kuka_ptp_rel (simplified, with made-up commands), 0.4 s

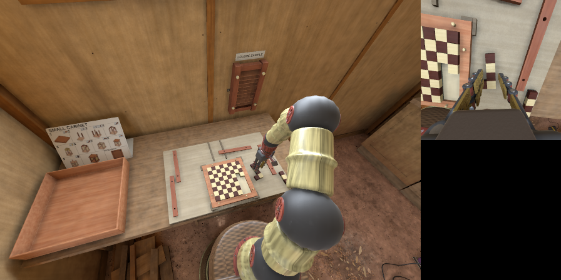R joints 26 18 42 93 0 28 -41, 496 -221 75, 0 0 -100, 26 -97 0, 39. Torso joints 303. Base. Camera 53 175 970, 62 -11 -77, -18 -98 0

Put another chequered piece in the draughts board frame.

PTP_REL {A1 -0.07, A2 0.61, A3 0.18, A4 -0.39, A5 0.00, A6 -0.39, A7 0.07}
